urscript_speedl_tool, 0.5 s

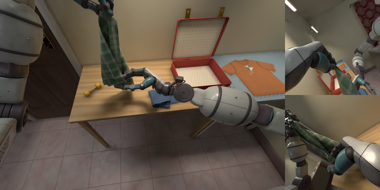R -70 393 360, -97 3 -26, -26 1 97, 40, tips 22 28 153, 30 88 155, 6 88 155. L -113 144 433, 66 74 -8, -75 66 -3, 0, tips 21 -53 153, 32 -64 155, 5 -59 153. Base. Head -6 54. Camera 600, 0 81 59, 100 0 0

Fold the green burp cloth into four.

speedl(in_tool([0.000, 0.000, 0.000, 0.00, 0.00, 0.00]), a=5) # right
rq_move(169) # right
set_thumb([0.000, 0.000, 0.000]) # right
set_index([0.000, 0.000, 0.000]) # right
set_middle([0.000, 0.000, 0.000]) # right
speedl(in_tool([0.000, 0.000, 0.000, 0.00, 0.00, 0.00]), a=5) # left
rq_move(255) # left
set_thumb([0.000, 0.000, 0.000]) # left
set_index([0.000, 0.000, 0.000]) # left
set_middle([0.000, 0.000, 0.000]) # left
set_base([0.000, 0.000, 0.000])
set_head([0.00, 0.00])
